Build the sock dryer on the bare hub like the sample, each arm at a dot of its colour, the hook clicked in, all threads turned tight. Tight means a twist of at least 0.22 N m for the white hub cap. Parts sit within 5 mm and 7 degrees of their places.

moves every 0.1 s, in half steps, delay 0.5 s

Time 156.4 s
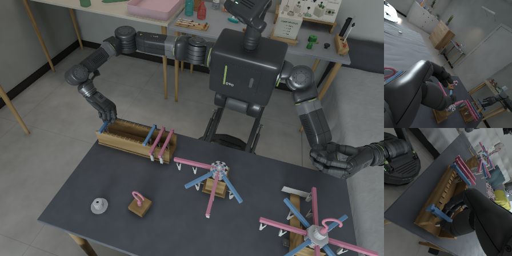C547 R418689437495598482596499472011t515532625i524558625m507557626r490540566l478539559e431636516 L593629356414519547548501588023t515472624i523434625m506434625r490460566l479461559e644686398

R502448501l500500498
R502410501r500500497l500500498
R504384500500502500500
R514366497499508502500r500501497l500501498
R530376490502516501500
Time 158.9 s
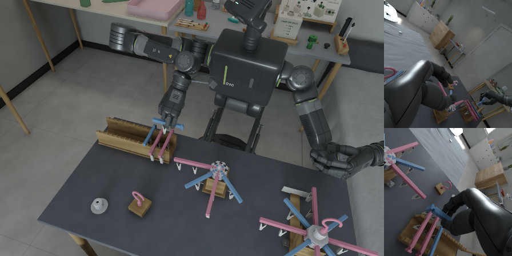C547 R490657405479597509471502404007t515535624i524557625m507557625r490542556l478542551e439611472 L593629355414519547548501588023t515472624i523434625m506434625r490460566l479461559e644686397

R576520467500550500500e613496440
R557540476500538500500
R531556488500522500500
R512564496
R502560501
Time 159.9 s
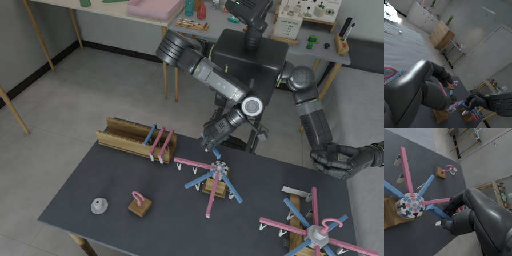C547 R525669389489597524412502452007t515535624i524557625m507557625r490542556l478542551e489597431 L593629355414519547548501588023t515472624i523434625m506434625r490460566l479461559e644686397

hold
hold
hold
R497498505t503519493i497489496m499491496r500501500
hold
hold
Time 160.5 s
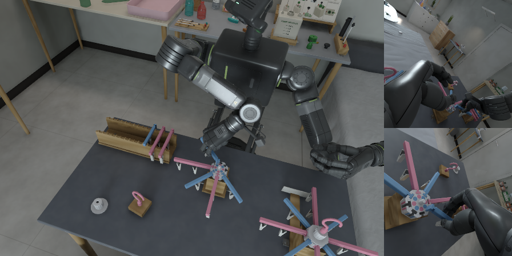C547 R525674389490597523412502452007t515535624i524557625m507557625r490542556l478542551e489601429 L594629355414519547548501588023t515472624i523434625m506434625r490460566l479461559e644686398

hold
R495500504498502496500
R491502506494502494500
R491502506494502494500
R495500504
R499502502
R500506500
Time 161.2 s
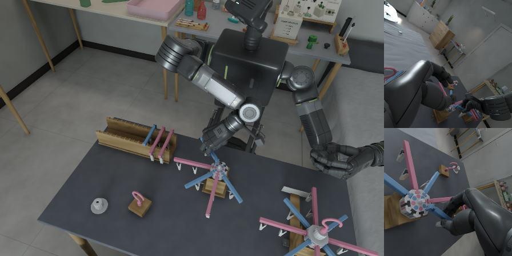C547 R525674389490597523412502452007t515535624i524557626m507557625r490543556l478542551e488601430 L594629355414519547548501588023t515472624i523434625m506434625r490460566l479461559e644686398

R499510502
R499508502
hold
R499500502
hold
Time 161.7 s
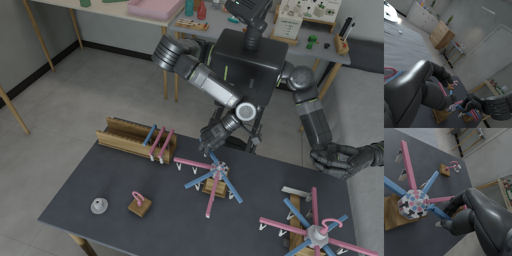C547 R524675390493598520412504453007t515535624i524557626m507557625r490543556l478542551e486601430 L594629355414519547548501588023t515472624i523434625m506434625r490460566l479461559e644686398

hold
hold
R500498504
R500502504e507496500
R501508503
R499510502502500501500
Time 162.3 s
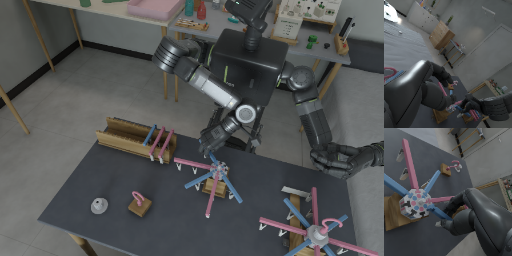C547 R524677390493598520412503453007t515535624i524557626m507557625r490543556l478542551e486602430 L594629355414519547548501588023t515472624i523434625m506434625r490460566l479461559e644686398

R499510502
R501510503502500501500
R501512503
R501512503502500501500
R499510502
hold
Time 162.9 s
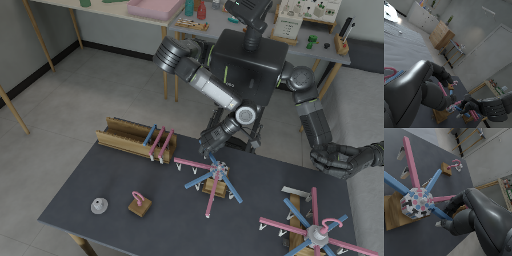C547 R524679390493598521412504453007t515535624i524557626m507557625r490543556l478542551e487602430 L594629355414519547548501588023t515472624i523434625m506434625r490460566l479461559e644686397

hold
hold
hold
Rt502518494
Rt501509497i499495498m499496498
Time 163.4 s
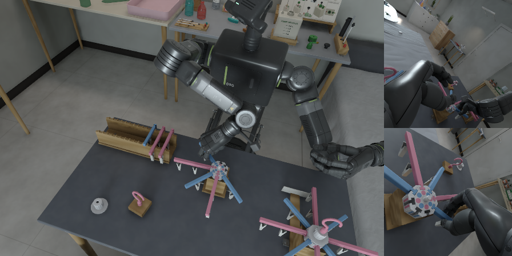C547 R524682390492597522412503453007t515535624i524557626m507557625r490543556l478542551e488604428 L594629355414519547548501588023t515472624i523434625m506434625r490460566l479461559e644686397

Rt500499500i500501500m500501500
hold
Rt500499500i500502500m500502500
Rt500498500i500502500m500502500
Rt500497500i500503500m500503500
Rt500494500i500507500m500506500r500500503l500499501
R500496504t500496500r500500504l501498505
R498476503r500499503l500499504
R494452506i500501500r500498506l501498504
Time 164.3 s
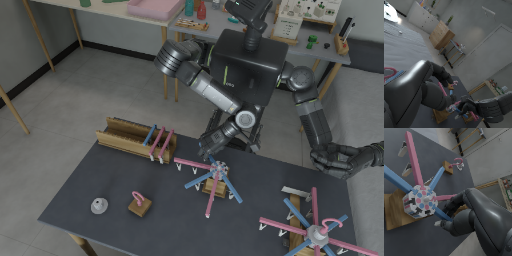C547 R524682390492597522412504453011t515533625i524559626m507560625r490543556l478542551e487604428 L594629355414519547548501588023t515472624i523434625m506434625r490460566l479461559e644686397

R471426513l501498503
R444414522r500500503l501499503
R409420534r500500502e426452565
R388434542e417448583
R376446547l500500501e420450594
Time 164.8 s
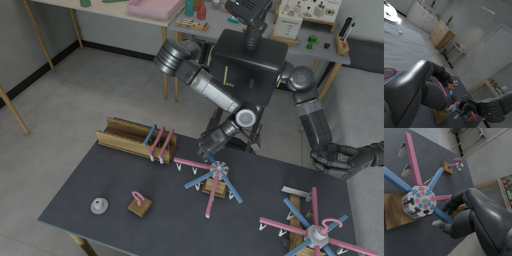C547 R524679390492597522412504453023t515528625i524566626m506566625r490542560l478540555e487603429 L594629355414519547548501588023t515472624i523434625m506434625r490460566l479461559e644687397

R377448549r500499501e419466598
R378448548e419484598
R378448548l500501501e420498601
R376448547e426506603
R375448548
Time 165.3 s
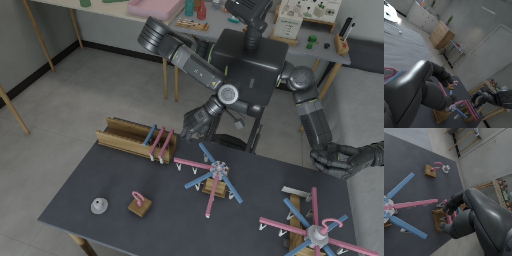C547 R506662397492597522412504453023t515528625i524566626m506566625r490541565l479539558e474593442 L593629355414519547548501588023t515472624i523434625m506434625r490460566l479461559e644686397

R375448548
R375450548
R379450546
R376448547
R378448548
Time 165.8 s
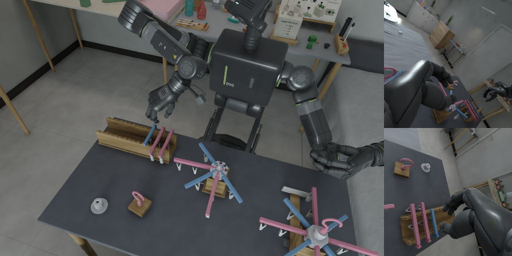C547 R476650408493597522412504453023t515528625i524566626m506566625r490540566l478539560e454588467 L594629355413519547548501588023t515472624i523434625m506434625r490460566l479461559e644686397

R378448548
R383450546e486526557
R392454542
R417464534
R444474522
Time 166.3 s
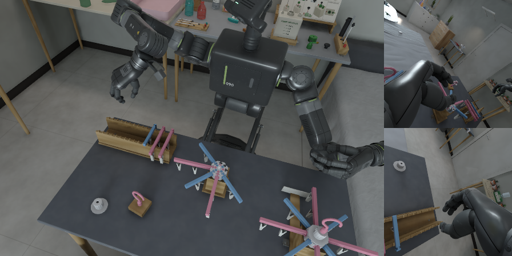C547 R446637419493597522412504453023t515528625i524566626m506566625r490540566l478539560e441596491 L593629355414519547548501588023t515472624i523434625m506434625r490460566l479461559e644686398

R472486511
hold
hold
hold
hold
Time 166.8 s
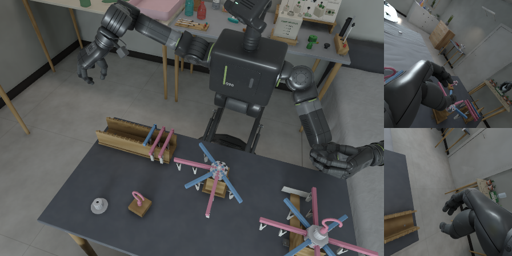C547 R420627429493597522412504453023t515528625i524566626m506566625r490540566l478539560e437604504 L593629356414519547548501588023t515472624i523434625m506434625r490460566l479461559e644686397

hold
R504498500
hold
hold
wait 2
L499496502
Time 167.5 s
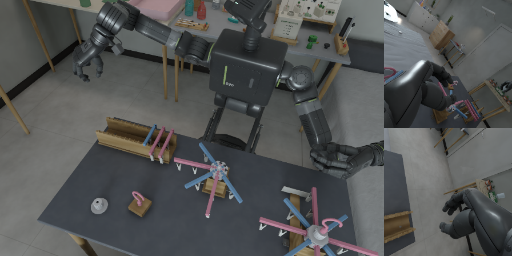C547 R418626430492597522412504453023t515528625i524566626m506566625r490540566l478539560e437604505 L593629356414519547548501588023t515472624i523434625m506434625r490460566l479461559e644686397

L492492502497502501500
L481486505495506501500
L468478506490510501500e494484487
L457472509488512500500e497478482
L449468511486514501500e495474478
R502498501 L440464515485518502500e489470472
L430458519483520501500e487464471
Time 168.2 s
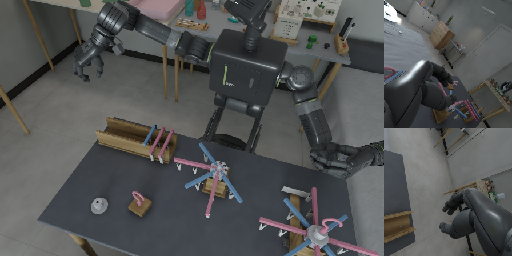C547 R418626430492597522412504453023t515528625i524566626m506566625r490540566l478539560e437604505 L593628356414519547548501588023t515472624i523434625m506434625r490460566l479461559e643686397

L423456523481522500500e486458468
L418456527480522502500e486454468
L414458530480522502500e486450468
L412462533479520499500e488446469
L413466536479520499500e488440469
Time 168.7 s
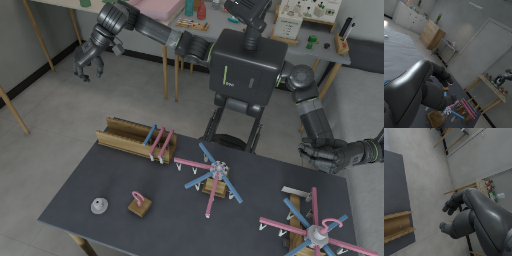C547 R418626429492597522412504453023t515528625i524566626m506566625r490540566l478539560e437604505 L582622358419523554557510581023t515472624i523434625m506434625r490460566l479461559e641681392

L413470536480518498500e489438472
L415476535480516498500e489434475
L419482533483514497500e492434479
L424490529483512497500e494434482
L430498523483508497500e497432486
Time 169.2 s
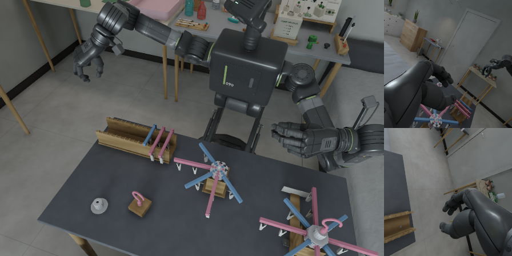C547 R418626429492597522412504453023t515528625i524566626m506566625r490540566l478539560e437604505 L562613365431533564572523566023t515472624i523434625m506434625r490460566l479461559e638669384

L437502516484504495500e499434490
L445506509484502495500e501434494
L452510502485498493500e500436496
L459514494487496494500e507440500
L467516489489494495500e506446501
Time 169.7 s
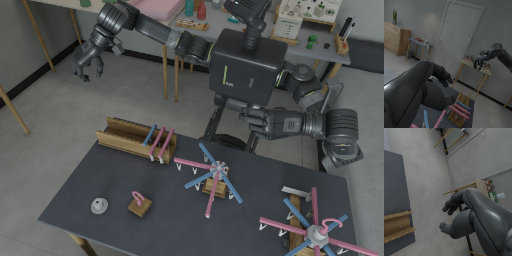C547 R418626429492597522412504453023t515528625i524566626m506566625r490540566l478539560e437604505 L541608373441546567581530550023t515472624i523434625m506434625r490460566l479461559e635653378

L474514484489494495500e507448504
L482512480489492495500e504452505
L487512478489492495500e506460506
L492512479490492497500e506466506
L495510481492492498500e506472506
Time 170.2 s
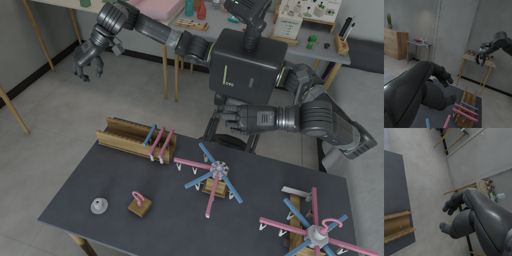C547 R418627429492597522412504453023t515528625i524566626m506566625r490540566l478539560e437604505 L527611374445557561583532545023t515472624i523434625m506434625r490460566l479461559e635637377

L499506483494492499500e506476506
L500504488494494499500e502482504
L502502492e499488502
hold
hold
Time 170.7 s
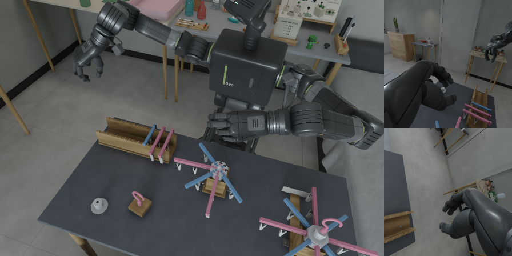C547 R418626429492597522412504453023t515528625i524566626m506566625r490540566l478539560e437604505 L522615369444564553582533547023t515472624i523434625m506434625r490460566l479461559e636626378

hold
hold
hold
L505496503
hold
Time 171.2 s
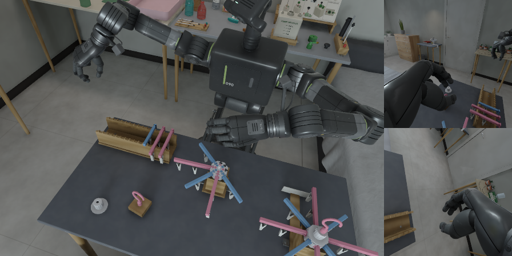C547 R418626429492597522412504453023t515528625i524566626m506566625r490540566l478539560e437604505 L521617366443567548580534549023t515472624i523434625m506434625r490460566l479461559e637622379

hold
L503496502
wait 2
L502498501
L495504504498500499500
L482514510496504495500
L465530519492508490500
L445546530485510486500
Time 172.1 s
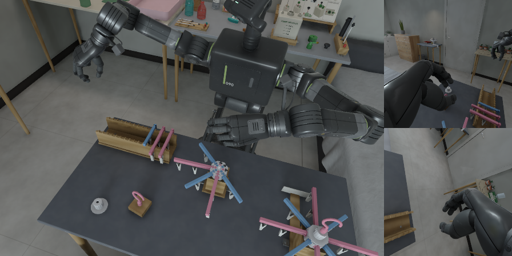C547 R418626429492597522412504453023t515528625i524566626m506566625r490540566l478539560e437604505 L521617366443567548580534549023t515472624i523434625m506434625r490460566l479461559e638622379

L427562540481514481500
L414576553476518478500
L407586561472522476500e399502490
L402596574466524475500e388506495
L403600584463526476500e379504504
L405602595458528477500e375504513
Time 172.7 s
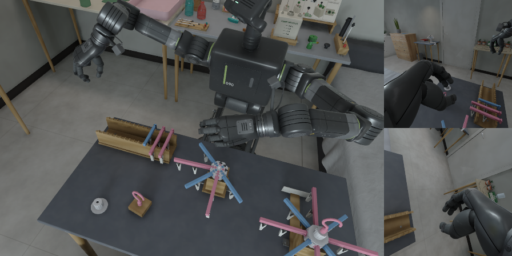C547 R418626429492597522412504453023t515528625i524566626m506566625r490540566l478539560e437604505 L515622369449572547584532544023t515472624i523434625m506434625r490460566l479461559e632621377

L412600599457530479500e376506523
L419596603458532481500e378510531
L428586599460532485500e386510538
L438578598460530490500e397510543
L449568593462528493500e408512545
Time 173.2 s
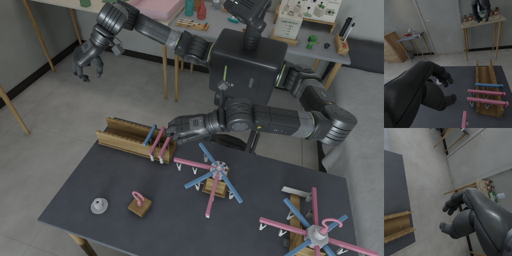C547 R418627429492597522412504453023t515528625i524566626m506566625r490540566l478539560e437604505 L493645384473590534596521520023t515472624i523434625m506434625r490460566l479461559e606621376

L459554583468524495500e422510544
L469542570474520496500e437510539
L477530554480516498500e453510532
L487520537487512499500
L494508517493506500500
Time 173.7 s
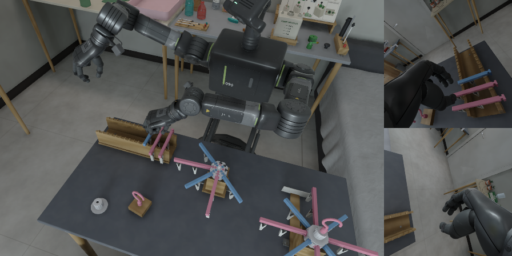C547 R418627429492597522412504453023t515528625i524566626m506566625r490540566l478539560e437604505 L474669407493600504599508489023t515472624i523434625m506434625r490460566l479461559e578623384

hold
hold
hold
hold
L503510502e496520500
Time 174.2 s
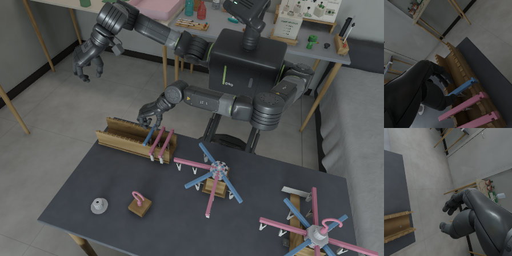C547 R418626429492597522412504453023t515528625i524566626m506566625r490540566l478539560e437604505 L466679422495599484596500471023t515472624i523434625m506434625r490460566l479461559e564625392

L502522504e497538498
L502532504e497544498
L502534501e496542500
L503532502e495540501
L502528504e496536502
L502516504e496524502
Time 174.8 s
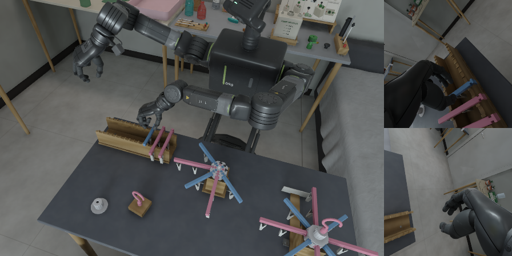C547 R418626429492597522412504453023t515528625i524566626m506566625r490540566l478539560e437604505 L466680423495598483596500471023t515472624i523434625m506434625r490460566l479461559e563626393

hold
hold
hold
hold
hold
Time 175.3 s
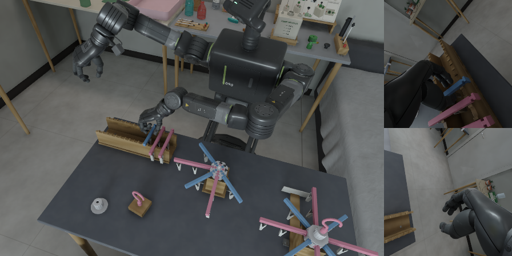C547 R418626429492597522412504453023t515528625i524566626m506566625r490540566l478539560e437604505 L466688423495598483596500471023t515472624i523434625m506434625r490460566l479461559e563636392

L503498499
hold
L501498498
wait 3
Lt500495500i500505500m500505500
hold
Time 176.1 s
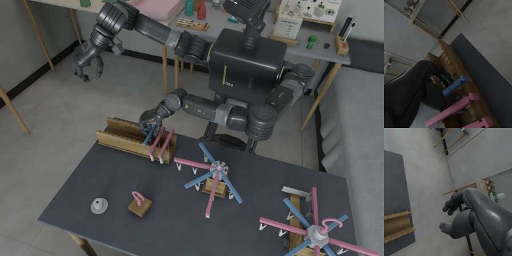C547 R418626429492597522412504453023t515528625i524566626m506566625r490540566l478539560e437604505 L466690423495598483596500471023t515472624i523434625m506434625r490460566l479461559e563637392

L503496502499498502500t500495500i500506500m500505500
Lt500495500i500506500m500505500
Lt500496500i500506500m500505500
Li500506500m500505500
Lt500495499i500503499m500502499
Lt501487495i499505497m500504497r500500498l500500498
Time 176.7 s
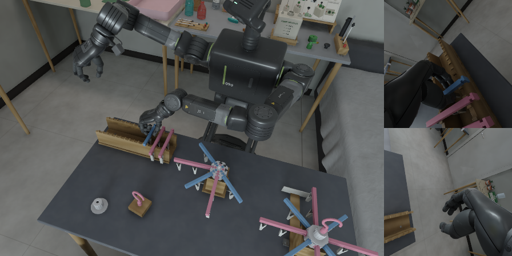C547 R418626429492597522412504453023t515528625i524566626m506566625r490540566l478539560e437604505 L465690423495598483596500471015t515468624i524438626m506438625r490460566l479461559e563637392

Lt502480492i498508496m499507495r500500497
Lt502479492i498510496m499509495l501500497
Lt502481493r500500497
L502494501r500500497l501499498
L502476501l500500498
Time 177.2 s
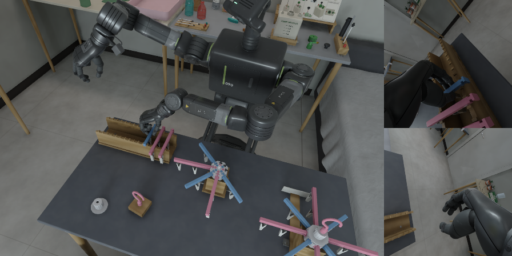C547 R418626429492597522412504453023t515528625i524566626m506566625r490540566l478539560e437604505 L465689423494598483596500472009t515466625i524443626m506442626r490460566l479461559e563637392

L502448501r500500497l500500498
L503412499
L504384500r500499497l500499498e501434505
L511370497500494500500e505404510
L521374492498484499500e516392512
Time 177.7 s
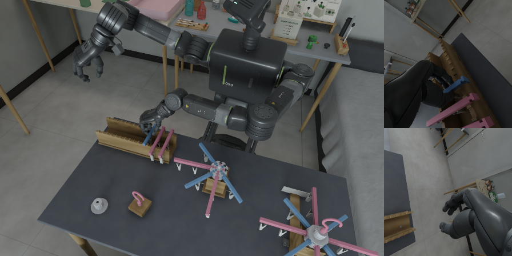C547 R418626429492597522412504453023t515528625i524566626m506566625r490540566l478539560e437604505 L466689423495598483596500472007t515464624i524443625m506442625r490460562l479460555e563637392

L544410482498466499500t503481493r500499498l500499498e533404504
L563456473498450499500e540428496
L575488466498440499500e545444492
L577496462498436499500i497511496r500498499l500499500e541454494
L578498463497436498500e535456500
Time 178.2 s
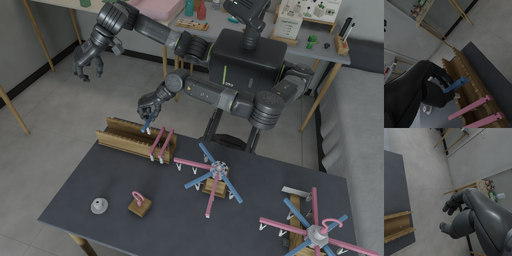C547 R418626429492597522412504453023t515528625i524566626m506566625r490540566l478539560e437604505 L466665422495598483597500474007t515464624i524443625m506442625r490459558l478460553e564624392

L578498463497436498500e531460503
L576496464497436498500
L578498463497434498500
L580500464497434498500
L579498462499436497500
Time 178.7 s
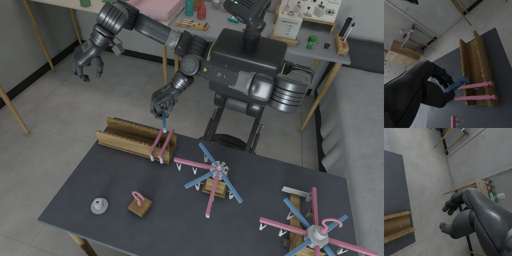C547 R418627429492597522412504453023t515528625i524566626m506566625r490540566l478539560e437604505 L482657415504598481598500518007t515464624i524442625m506442625r490458556l478458551e574606391

L577498462499436497500e516480505
L577498462499436497500e516480505
L578498463499436495500e517472510
L579498462500436496500e518476509
L580498460500434496500e524482503
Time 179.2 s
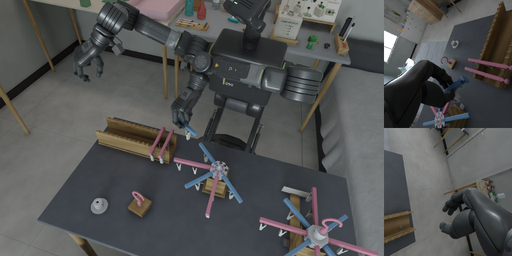C547 R418626430492597522412504453023t515528625i524566626m506566625r490540566l478539560e437604505 L501657405515597483574500567007t515464624i523442625m506442625r490457556l478458551e581598392

L579498462500436496500
L577498462500436496500
L579498462500436496500e525486501
L579500462500436496500e528476508
L576502464499440497500e527482505
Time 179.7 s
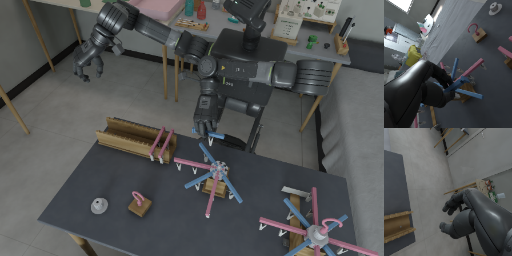C547 R418626430492597522412504453023t515528625i524566626m506566625r490540566l478539560e437604505 L520657396523597494529499596007t515464624i523442625m506442625r490457556l478458551e587592393

L564518468499448497500
L549536476499462497500
L530556485501478498500
L515564495501490498500
L504560500
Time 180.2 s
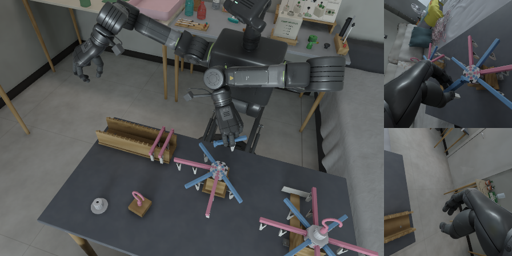C547 R418626429492597522412504453023t515528625i524566626m506566625r490540566l478539560e437604505 L539657387526596508475499597007t515464624i523442625m506442625r490457556l478458551e595589392

L503548502
L503528502
L503510502
hold
hold
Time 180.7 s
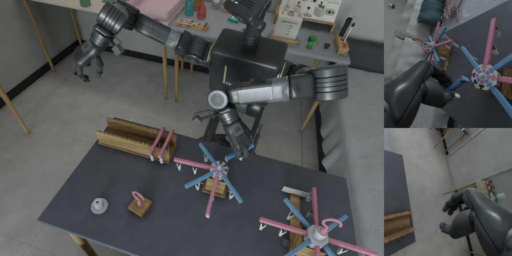C547 R418626429492597522412504453023t515528625i524566626m506566625r490540566l478539560e437604505 L547668382525596514453499588007t515464624i523442625m506442625r490457556l478458551e597593389

L500498500495500501500
L499500502491502499500
L501504503491502499500
L502506501
L502508501
L502508501
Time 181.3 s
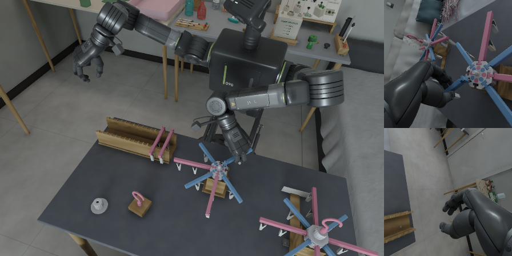C547 R418626429492597522412504453023t515528625i524566626m506566625r490540566l478539560e437604505 L548674383525596514453499588007t515464624i523442625m506442625r490457556l478458551e596596387

L503506502
hold
Lt502481493m500508497
hold
hold
